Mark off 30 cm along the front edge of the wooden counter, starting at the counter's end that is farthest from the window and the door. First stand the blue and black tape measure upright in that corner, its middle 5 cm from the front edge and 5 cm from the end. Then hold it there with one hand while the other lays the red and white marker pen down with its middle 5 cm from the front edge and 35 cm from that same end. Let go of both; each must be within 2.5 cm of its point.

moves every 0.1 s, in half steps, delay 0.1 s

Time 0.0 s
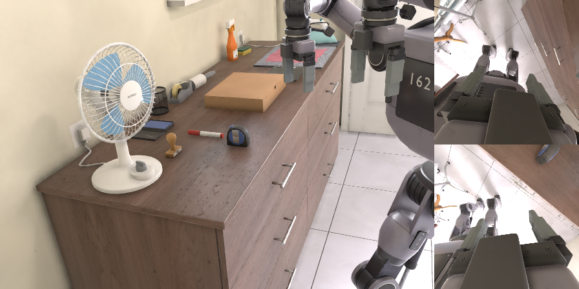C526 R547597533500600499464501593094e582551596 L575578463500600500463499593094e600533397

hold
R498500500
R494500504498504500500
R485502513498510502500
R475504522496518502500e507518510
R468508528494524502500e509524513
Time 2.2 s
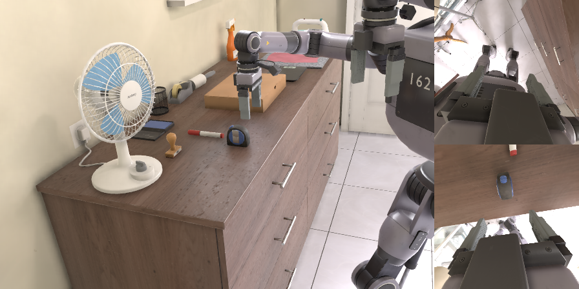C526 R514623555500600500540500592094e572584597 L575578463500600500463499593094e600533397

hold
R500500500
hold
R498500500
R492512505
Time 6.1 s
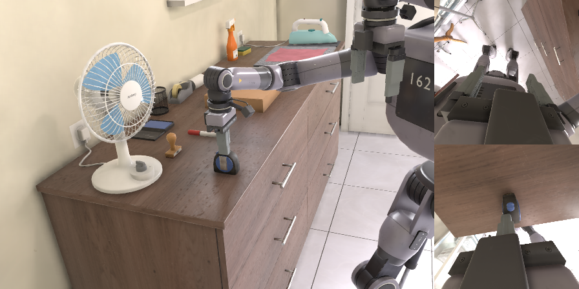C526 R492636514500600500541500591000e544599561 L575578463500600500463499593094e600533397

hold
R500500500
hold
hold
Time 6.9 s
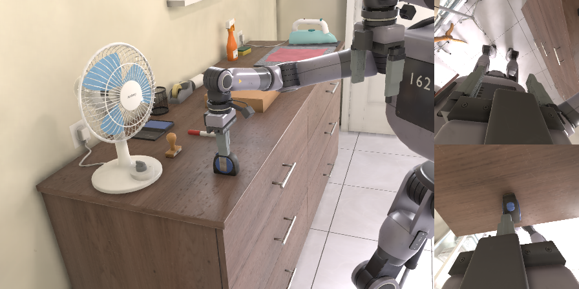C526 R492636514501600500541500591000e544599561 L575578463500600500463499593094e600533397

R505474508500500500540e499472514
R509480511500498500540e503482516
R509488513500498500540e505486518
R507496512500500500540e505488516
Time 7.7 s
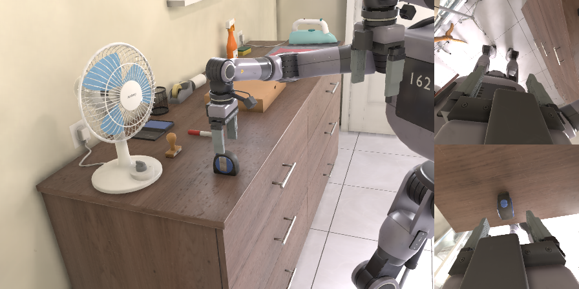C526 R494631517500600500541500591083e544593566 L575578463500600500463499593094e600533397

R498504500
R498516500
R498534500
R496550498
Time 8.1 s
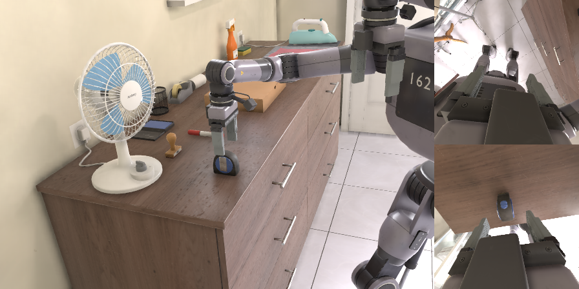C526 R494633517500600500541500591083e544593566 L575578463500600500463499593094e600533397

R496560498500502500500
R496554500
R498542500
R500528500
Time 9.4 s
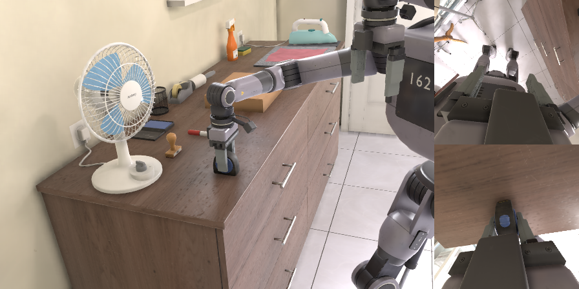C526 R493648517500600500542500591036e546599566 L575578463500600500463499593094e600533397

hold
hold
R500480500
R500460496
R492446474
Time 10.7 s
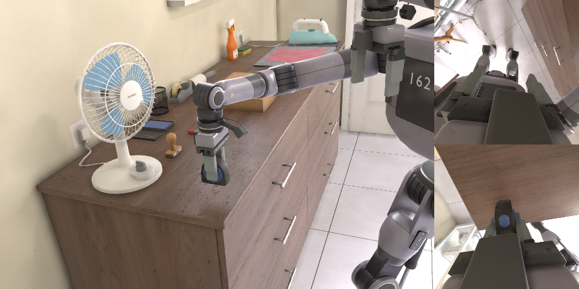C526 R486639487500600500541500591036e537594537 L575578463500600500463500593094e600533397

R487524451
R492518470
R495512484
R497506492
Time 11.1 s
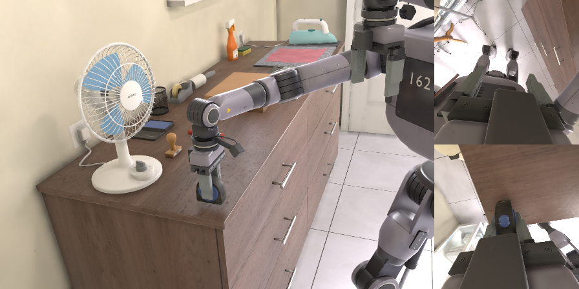C526 R483644475500600500541500591036e537593523 L575578463500600500463500593094e600533397

R500502498
hold
hold
R502506498
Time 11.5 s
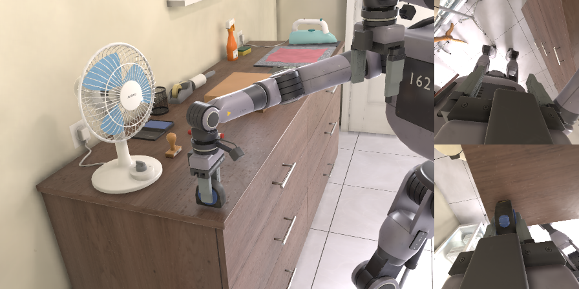C526 R483645474500600500541500591036e537594522 L575578463500600500463499593094e600533397

R504514494
R506516494
R504512494500498500532
hold
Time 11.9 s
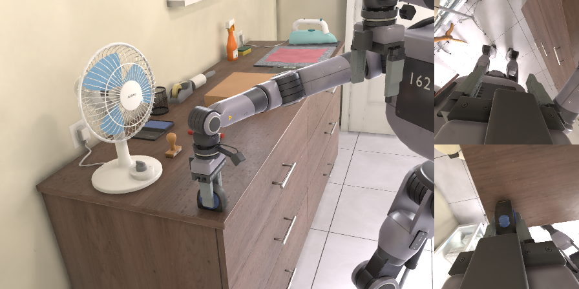C526 R483648473500600500541500591036e537595521 L575578463500600500463499593094e600533397

hold
hold
R500498502
R500478502
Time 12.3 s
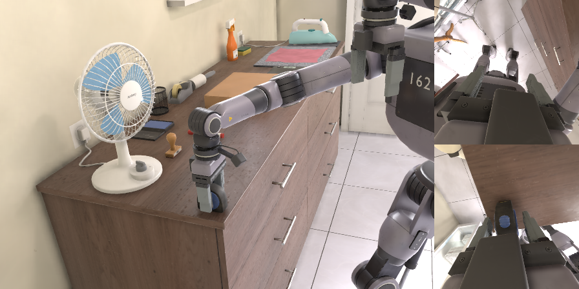C526 R484648473500600500540500592068e538595521 L575578463500600500463499593094e600533397

R500452502 L496502500
R498424504 L480512501500504506500
R499410516500502500497 L460526503501508512500
R501426548 L436540502499512516500
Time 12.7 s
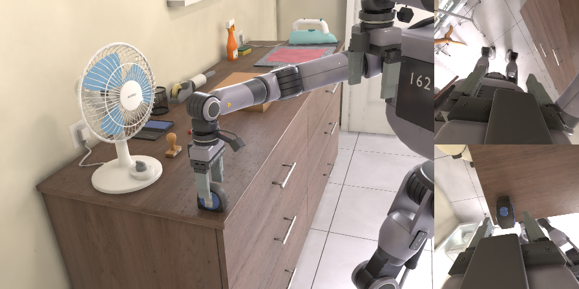C526 R483636474500600500540500592068e537591522 L572580464497600501465498594094e599534397

R502456584 L418550504499516522500
R499484604e500512590 L408556506502518524500
R501500608 L404558506502520526500
R501506610502500498497 L404560504500520528500
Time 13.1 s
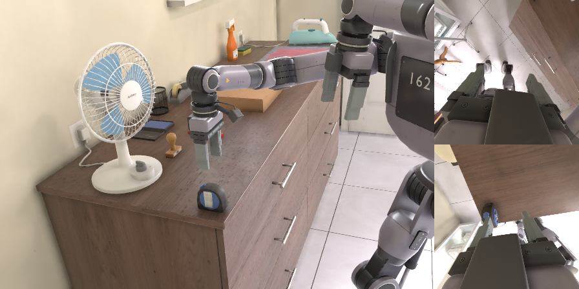C526 R484628492499600499541501591065e536588537 L555590464482598502477494597094e595539398

R502506612502500498495 L406560506500520530497e480532505
R502504612 L406560508502522530500e482532503
R501504610 L408560508502522532494
R499504610 L408560506502522532500
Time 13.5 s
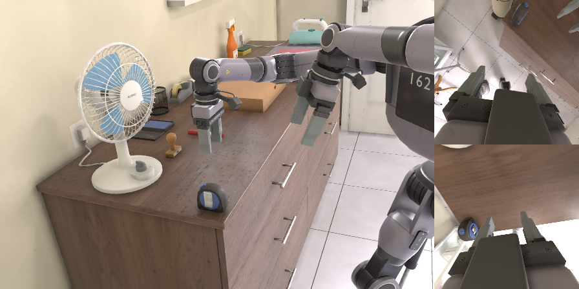C526 R484629519500600500541500591060e541590560 L532605466460591507496490599088e589549400

R501506610500500500497 L412560506502524532497
R501504610 L414560508500524532500
R500504612 L420558509500522532497
R500504612 L422556509502522532500
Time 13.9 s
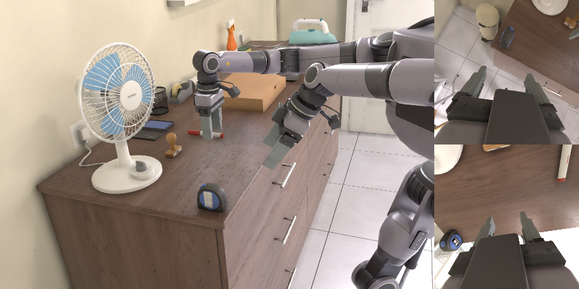C526 R484630542500600499541501591057e548589574 L514618467442580516515492599082e585560401

R501504610502500498496 L426554507502522532496
R501504610 L430554507502522532500
R501504608 L434552508502522532500
R500504596 L442544508502520528500
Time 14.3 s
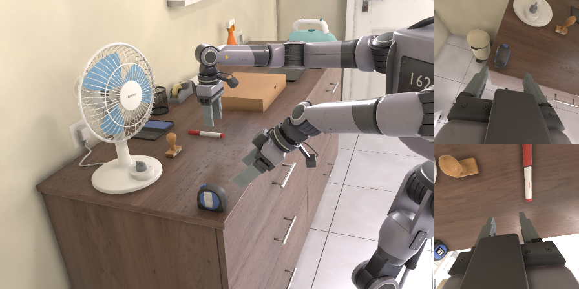C526 R485631563500600500541500591053e553588580 L500629469430567525530495595078e582569402

R499502578 L456532505501516520497
R500502554 L470520502501510514500
R500500534 L482514501501506510500
R501500516
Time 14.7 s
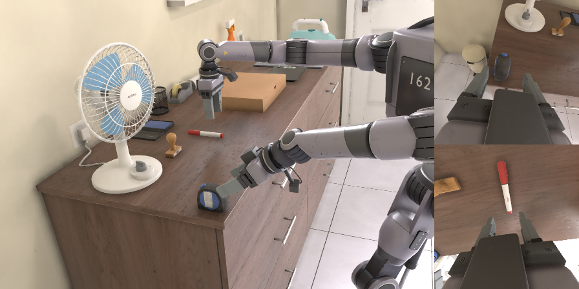C526 R485632578500600499541500591053e556587584 L492635470425557533540500592075e581579404

hold
R500500500
hold
R498504500 L496502500
R490518503 L488510503502500504500
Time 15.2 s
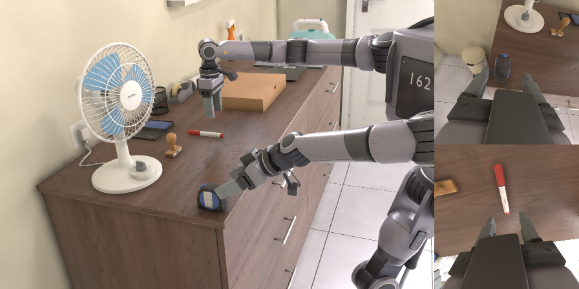C526 R485632580500600500541500591053e556587584 L491636470424556534541500591075e581580405

R480538505 L478520505505500508500
R471560510 L466528506505500510500
R465574512 L462530509505500512500
R467570512 L466530508505500512500
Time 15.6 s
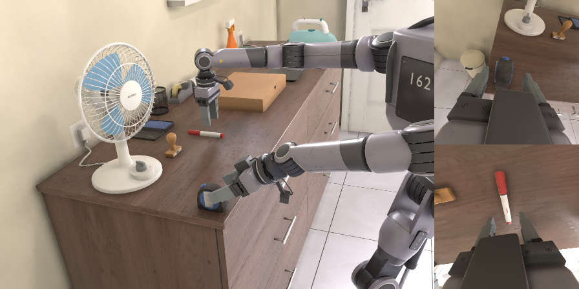C526 R480641581501600499541500591053e553589580 L486640471421551535541500591075e581586408

R475556510 L472524506505500510500
R486536505 L480516503505500508500
R494522502 L486510503
R498510502 L494506502
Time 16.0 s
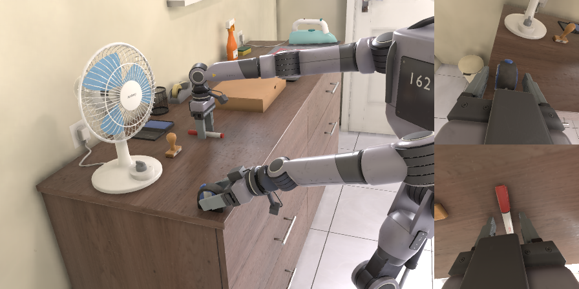C526 R476652583500600499541500591053e547592571 L480645472418545537541500591075e582595415

L498502500500500502500
R500500500
R500500500500500500460 L500500498500498500460
R500500500500500500460 L500500500500498500460
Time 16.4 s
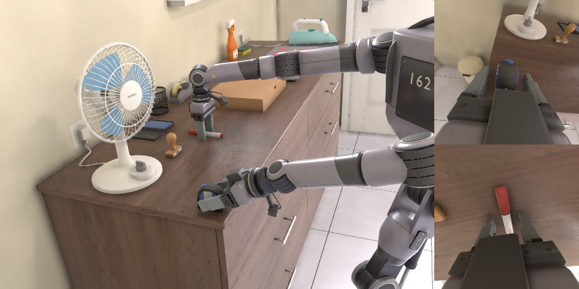C526 R476653583500600500541500591053e547593570 L480646472418544537541500591075e582597416

R500500500500500500460 L500500500500500500460
R500500500500502500460
R500500500500502500479
L500500500500500500460
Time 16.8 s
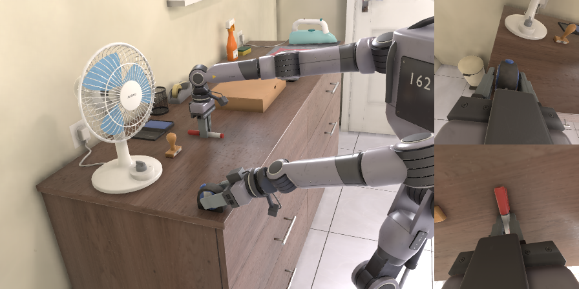C526 R476653583500600500542500591016e547593570 L480646472418544536541500591038e582597416

L500500500500500500490
L500500500500500500490
L500500500500500500490
hold
hold
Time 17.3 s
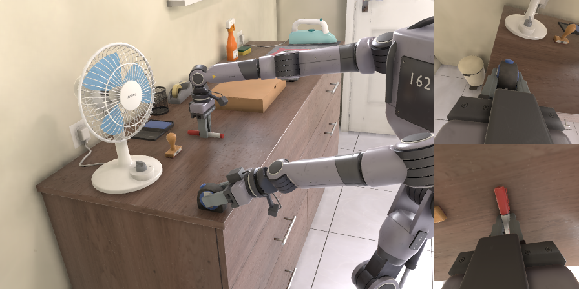C526 R476653583500600500542500591016e547593570 L480646472418544536541500591037e582597416

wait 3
R502478498
R504458494
R519452481
R535456462
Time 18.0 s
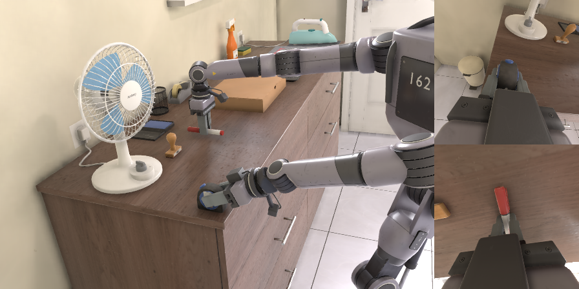C526 R476648582500600500542500591016e548591572 L480646472418544536541500591036e582597416

R551468446
R564486432
R575500421
R579504419
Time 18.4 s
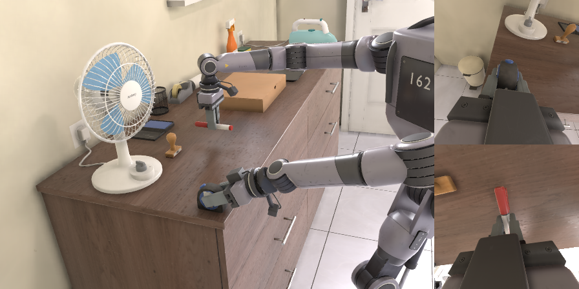C526 R486641572499600501542500591016e557590584 L480646472418544536541500591036e582597416

R577502419
R577502417
R575508419496500498500
R573518423
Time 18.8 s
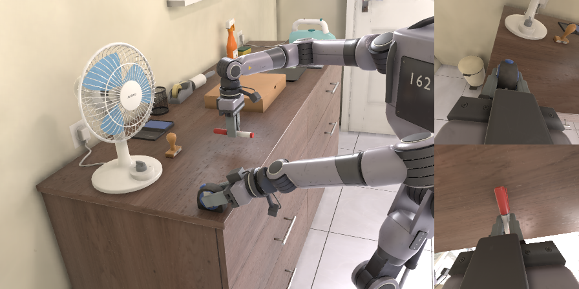C526 R504642552499600501542499591016e565589592 L480646472418544536541500591036e582597416

R558532438
R534546464
R513548485
R504536496
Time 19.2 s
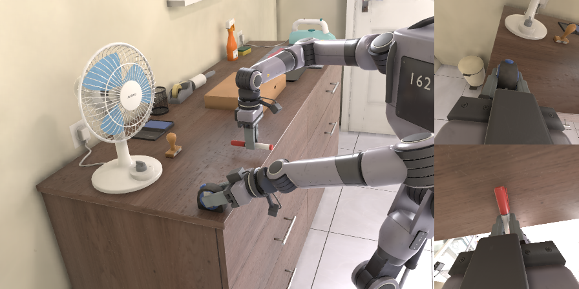C526 R514650542500600500542500591016e566591592 L480646472418544536541500591036e582597416

R502520498
hold
hold
hold
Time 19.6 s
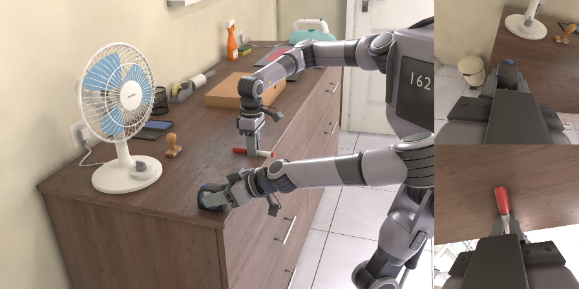C526 R514653541500600500542500591016e566591592 L480646472418544536540500591036e582597416

R500504500500498500536
hold
hold
hold
R500502500
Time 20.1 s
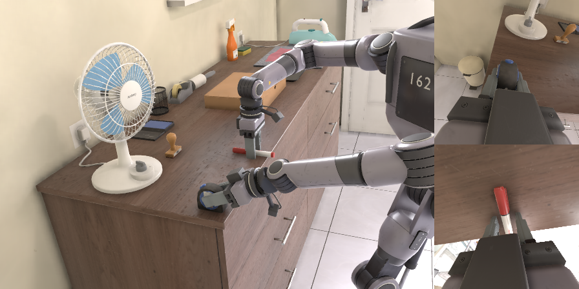C526 R514653541500600500541500591051e566591592 L480646472418544536540500591036e582597416

hold
R504492498 L500500500500500500539
R512476495
R518452493
R525434488
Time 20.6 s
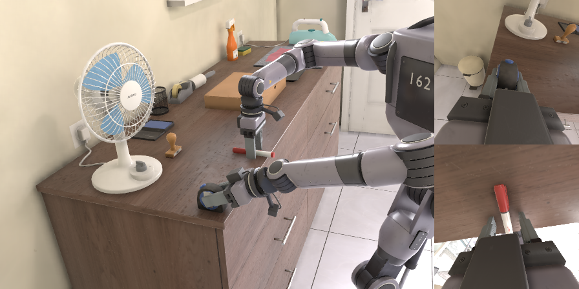C526 R515651541500600500541500591052e566591592 L480646472418544536540500591036e582597416

R527430488
R523442490
R516458493
R510474495
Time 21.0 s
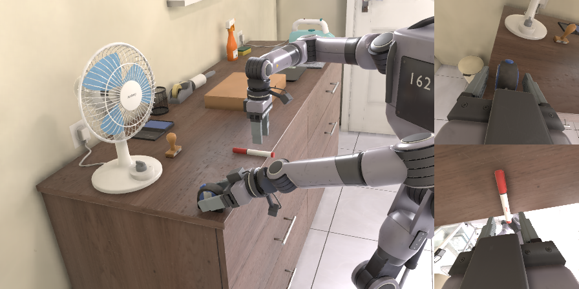C526 R520637539499600500541500591052e567587594 L480646472418544536541500591075e582597416

R506484496 L506494498
L516480493
L529464486
L541450481
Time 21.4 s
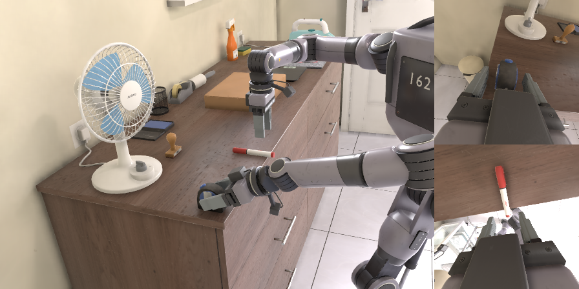C526 R522633538500600500541500591052e567586594 L481644471418544536540500591075e582596412

L543448481
L537456483
L527470488
L518480493
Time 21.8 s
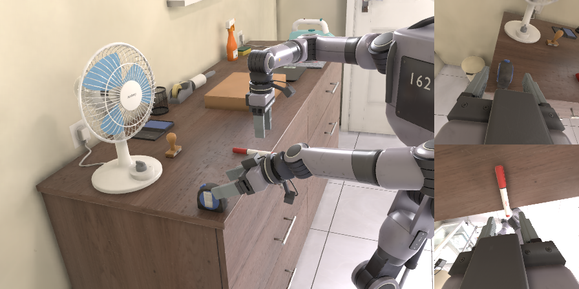C526 R522633538500600500541500591052e567586594 L491633467418544536540500591075e584590396

L510488497
L504496500
hold
hold
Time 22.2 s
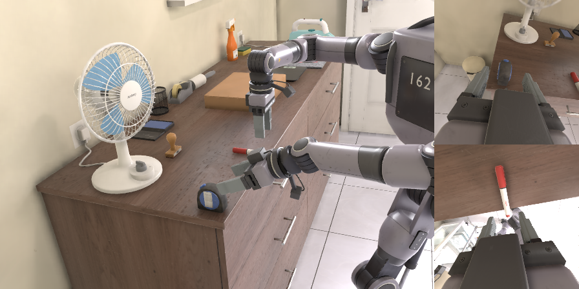C526 R522633538500600500541500591052e567586594 L492630466418544536540500591075e584589395

hold
hold
hold
hold
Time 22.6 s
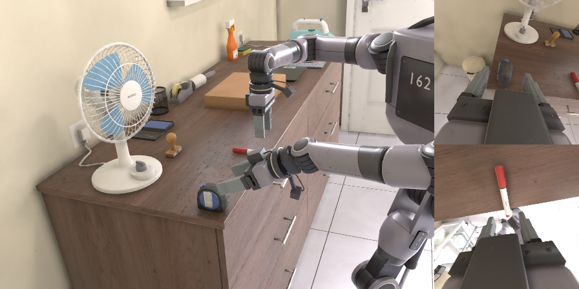C526 R522633538500600500541500591052e567586594 L492631466418544536540500591075e584589395

hold
hold
hold
hold
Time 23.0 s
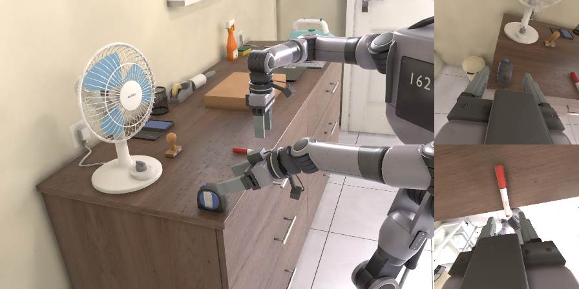C526 R522633538500600500541500591052e567586594 L492631466418544536540500591075e584589395

done
